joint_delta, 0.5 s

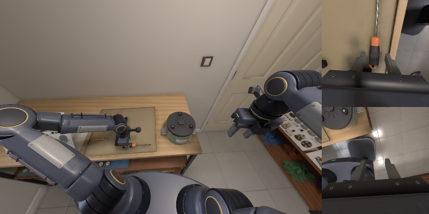R joints -6 -15 5 106 -18 92 11, 282 -263 1223, 0 0 -100, 0 -100 0, 48. L joints 55 35 56 131 -70 53 -30, 325 252 924, 0 0 -100, -99 -14 0, 48. Torso joints 580. Base. Camera 50 9 1593, 67 7 -74, 11 -99 0

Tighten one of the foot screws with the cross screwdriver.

L480540448499433479551500 B500500500
